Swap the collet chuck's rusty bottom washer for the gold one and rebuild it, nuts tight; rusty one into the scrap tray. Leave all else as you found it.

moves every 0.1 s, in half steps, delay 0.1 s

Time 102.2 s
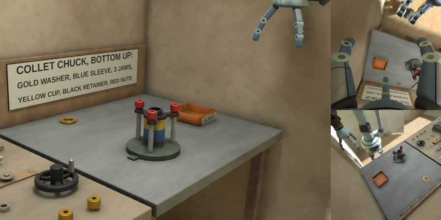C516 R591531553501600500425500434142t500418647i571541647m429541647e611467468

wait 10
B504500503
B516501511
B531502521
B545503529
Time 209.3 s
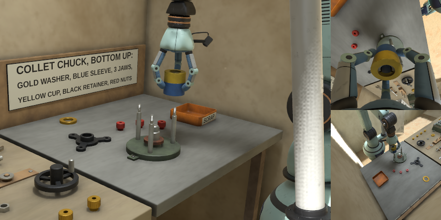C516 R515562527500600499487499401051t500467646i530517646m471517646e583465486

R577506571
R576520570
R559546555
R535578534
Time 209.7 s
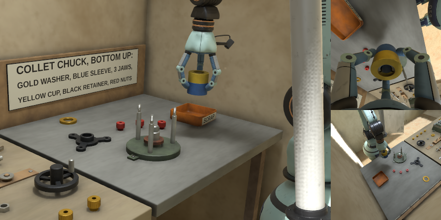C516 R531566542499600499487499401051t500467646i530517646m472517646e584465483

R514598515
R505606503i468483484m528482485
R501596498
R501580498
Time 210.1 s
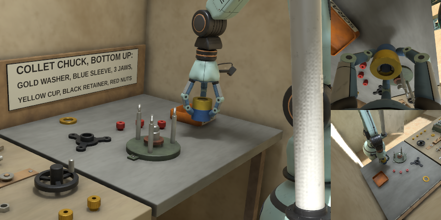C516 R534591544500600499487499401051t500467646i530517646m472517646e573468495

R501556498
R501534498
R500516500
hold
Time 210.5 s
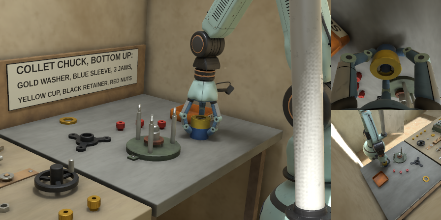C516 R535600544500600500487500401051t500468646i530517646m471517646e569470501

hold
R500496500
hold
hold
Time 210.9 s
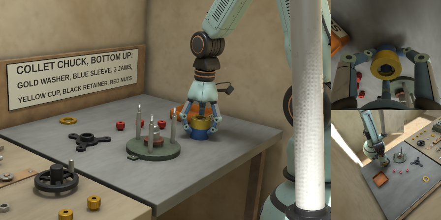C516 R534600544500600500487500401051t500468645i530517646m471517646e569470501

hold
R500496500500500500500t500523491m529481485
hold
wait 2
Rt500522491i470483485m528481485
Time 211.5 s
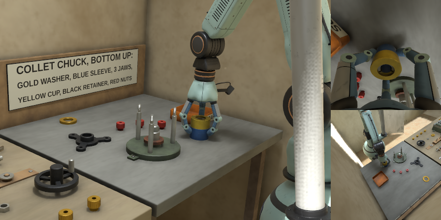C516 R534600544500600500487500401051t500468646i530517646m471517646e569470501

R500502500t500511497i485491495m514491495
R501504498t500499500i500500501m500500501
R503504499t500497500i502501500m498501500
Rt500496500i504502500m497502500
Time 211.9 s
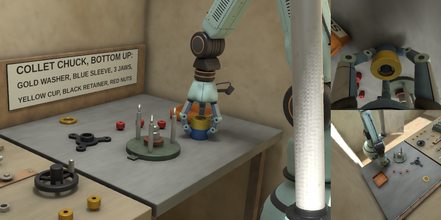C516 R535600544500600501487501401054t500466646i531518647m470518647e569470501

Rt500492500i507504499m493504499
Rt500492501i507504500m493504500
Ri504502500m495503500
Rm498501500
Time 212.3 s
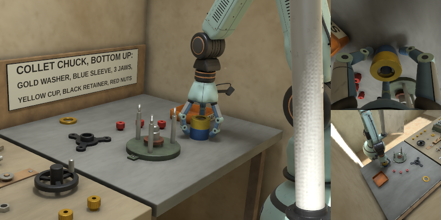C516 R535601544500600500487500401069t500458646i537522646m463522646e568470501

hold
hold
R500484500
R500462500
R500436500
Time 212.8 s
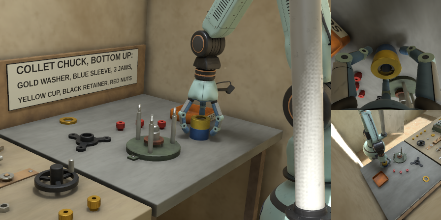C516 R535597544500600500487500401071t500457647i538522647m462522646e571469499

R498416499
R498404499
R499402497
R486412485
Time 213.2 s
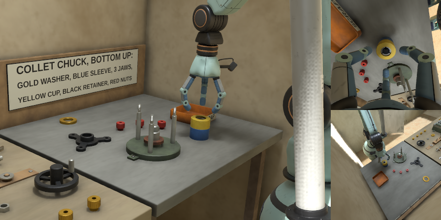C516 R535577544500600501487501401071t500457647i538522647m462522646e580465488

R464426468
R444454451
R430480439
R425498433
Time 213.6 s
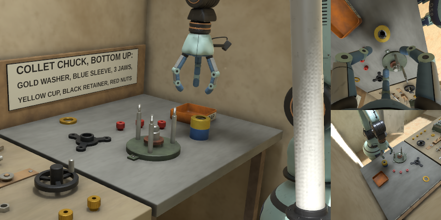C516 R526566536500600501487501401071t500457647i538522647m462522646e584465484

R424502430497500501500
R426502431
R426502431
R436522441
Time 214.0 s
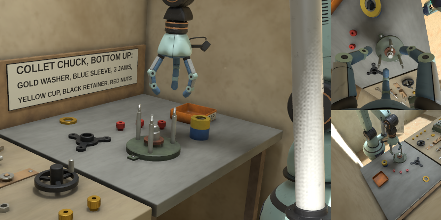C516 R507566519501600501487501401071t500457647i538522647m462522646e579466488

R455554459
R473580479
R490596493
R498594499
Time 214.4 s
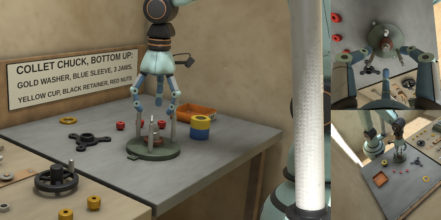C516 R501579514501600500487500401071t500457647i538522647m462522646e571467491

R501582498
R501560498
R500540500
R502522501
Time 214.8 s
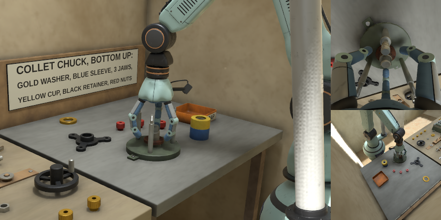C516 R501595513500600500487500401071t500457647i538522647m462522646e561471495

hold
hold
Rt500501500i499499500m501499500
Rt500505500i496497500m504498500
hold
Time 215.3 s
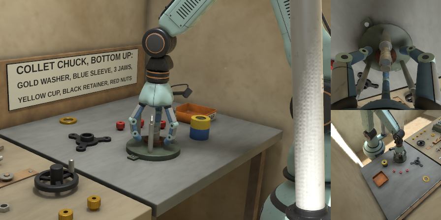C516 R501596514500600500487500401070t500457647i537521647m462522646e559472495

Rt500505500i496498500m504498500
Rt500505500i495498500m504498500
Rt500505500i495498500m504497500
Rt500505500i496497500m504497500
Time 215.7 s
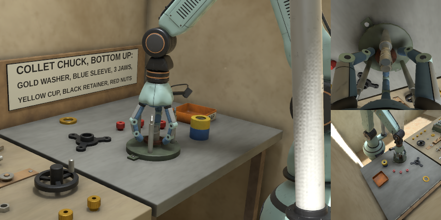C516 R501596514500600500487500401059t500464647i532519647m467519646e560472495

Rt500505500i496497500m504498500
Rt500505500i496497500m504498500
Rt500505500i496498500m504498500
Rt500500499i499500500m504498500
Rt500506498i493496498m506497498
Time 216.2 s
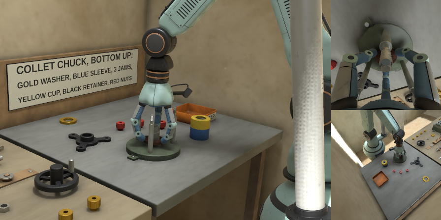C516 R501596514500600500487500401048t500469647i528516647m472516647e560472495

Rt500507498i492495497m506496498
hold
Ri494497498
Rt500504499i493497498m506497498
Rt500504499i492496498m507496498
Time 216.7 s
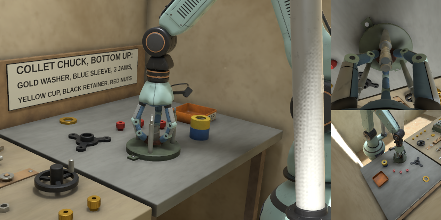C516 R501596514500600500487500401039t500475645i525513646m475514645e560472495

R500496500t500504499i491496498m508496498
R500482500t500505498i490495496m509495497
R500456500t500506498i489494496m510495497
R500432500t500508497i488494495m511494496
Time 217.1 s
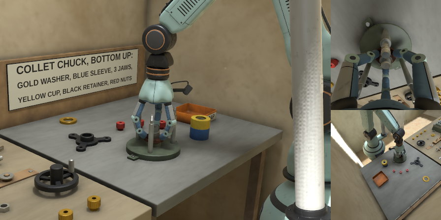C516 R501593514500600500487500401039t500474645i524513646m475514646e561471495

R500412500i487493495m513493495
R498400499t500509496i486493494m514493494
R507410517t500510496i485492493m515492494
R519434547t500511495i484491492m516492493
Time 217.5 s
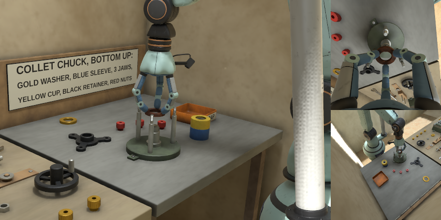C516 R502571515500600500487500401039t500474645i524513646m475514646e574467490

R526462574t500512495i483491492m517491492
R534486592t500513495i482490491m518490492
R538498597t500514494i481490490m519490491
R538500599i480489490m520489491
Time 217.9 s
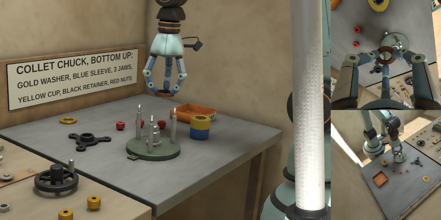C516 R508566531500600499487499401039t500475645i524513646m475514646e576466490

R539502598t500515494i479488489m521489490
R541502599t500516493i478488488m522488489
R539502598t500517492i477487487m523488488
R538502599t500518492i476487487m524487488
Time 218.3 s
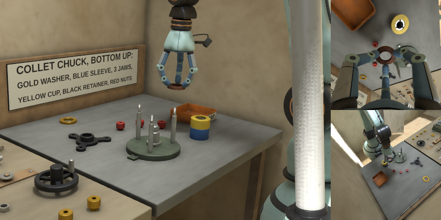C516 R516566552500600499487499401038t500475645i524513646m475514646e572468495

R538502599i475486486m525486487
R538502599
R538512597
R537530591
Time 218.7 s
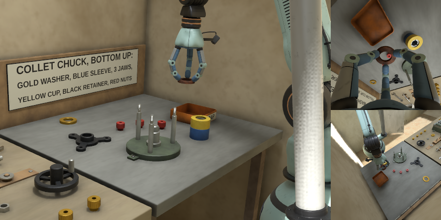C516 R525567574500600499487499401038t500474645i524513646m475514646e568471504

R529554574
R520578553
R511582530
R505572511
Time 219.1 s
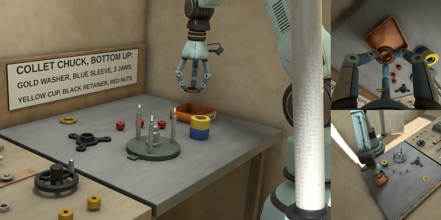C516 R531580588500600499487499401038t500474645i524513646m475514646e565477517

R500548500
R499520497
hold
hold
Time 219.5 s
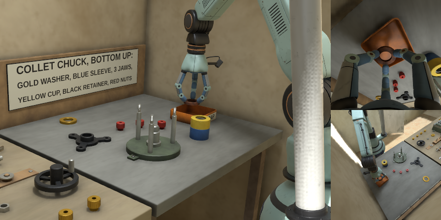C516 R531588589500600499487499401038t500474645i524513646m475514646e563481522

hold
R500520500
R500542500
R500550500
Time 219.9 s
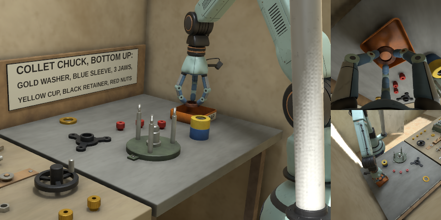C516 R531591589500600500487500401038t500474645i524513646m475514646e562481522

R500546500502500501500
R500534500
R500522500
R500510500
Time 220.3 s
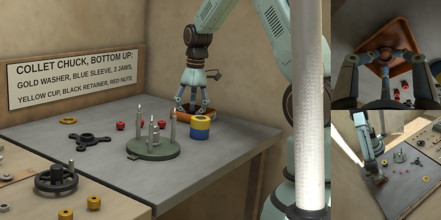C516 R531600589500600500487500401038t500474645i524513646m475514646e560484526

hold
R500500500
hold
Rm524487487
Rt500511495i483491492m517491492
Rt500496499i499500498m501500498
Rt500485501i511507500m490507500
Rt500483502i513509501m488508501
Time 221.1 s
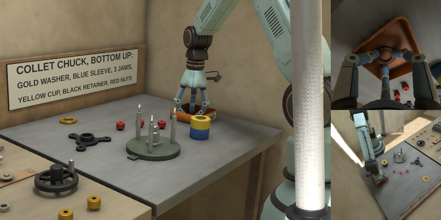C516 R531601589500600500487500401039t500474645i524513646m475513646e560485526

hold
Ri506504501
Rt500499500m498501500
hold
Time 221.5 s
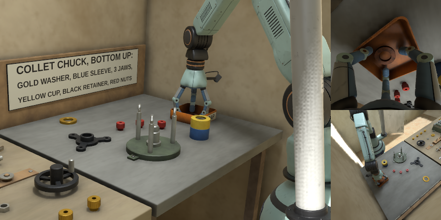C516 R531601589500600500487500401069t500457647i536521647m463521647e560485526

hold
R500496500
R500474500
R500446500
R501420498
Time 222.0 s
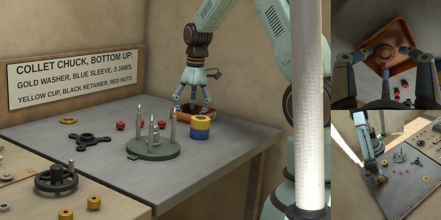C516 R531595589500600500487500401069t500458647i536521647m463521646e561482524

R503406499
R502412501
R500434500
R497464501
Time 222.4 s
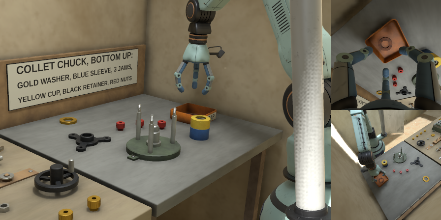C516 R531578589500600501487501401069t500458647i536521647m463521646e565478518

hold
R500500500
hold
hold
R502500497 B502500500
